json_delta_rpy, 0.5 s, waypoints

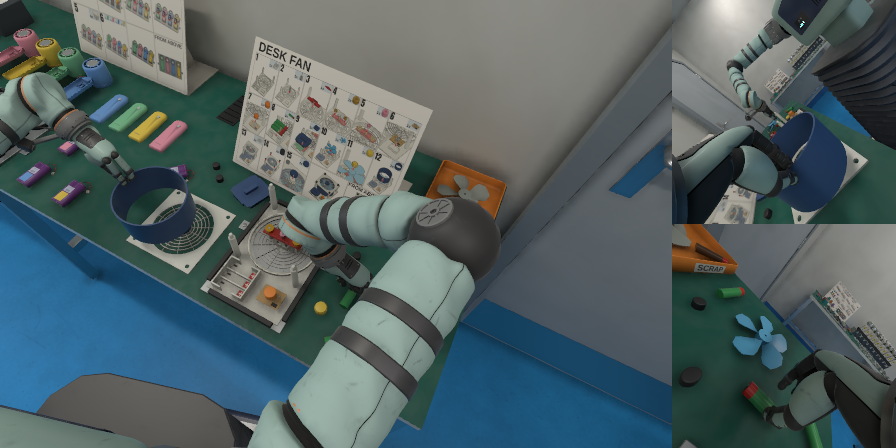R 436 -280 43, 0 0 -100, -34 -94 0, 15, tips 13 19 105, 13 58 106, 5 36 62. L 541 226 112, -8 -27 -96, 27 92 -29, 0, tips 12 -33 104, 18 -41 105, 4 -43 105. Base. Camera 127 -276 738, 54 7 -84, 19 -98 4

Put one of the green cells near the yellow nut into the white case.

{"right": {"position": {"x": 2.5, "y": 0.8, "z": -27.0}, "rotation": {"roll": -0.1, "pitch": 0.1, "yaw": -0.9}, "thumb": {"thumb_x": 0.3, "thumb_y": 0.9, "thumb_z": -0.5}, "index": {"index_x": -0.4, "index_y": -0.7, "index_z": -0.1}, "middle": {"middle_x": 0.0, "middle_y": 0.0, "middle_z": 0.1}}, "left": {"position": {"x": -0.1, "y": -0.1, "z": 0.4}, "rotation": {"roll": -0.1, "pitch": 0.0, "yaw": 0.0}, "thumb": {"thumb_x": 6.5, "thumb_y": -37.1, "thumb_z": -24.1}, "index": {"index_x": -3.9, "index_y": 33.5, "index_z": -26.9}, "middle": {"middle_x": 0.3, "middle_y": 18.7, "middle_z": -13.7}}, "base": {"forward": 0.1, "left": 0.0, "turn_left": 0.0}}
